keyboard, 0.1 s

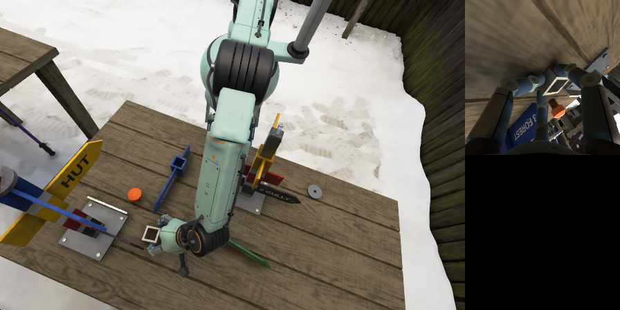R -129 710 109, -55 83 10, -81 -56 16, 28, tips 0 -5 145, 27 12 149, -28 14 150. Base. Camera 727, 11 86 50, 99 -13 0

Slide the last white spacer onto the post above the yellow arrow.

> d1 r2 x15
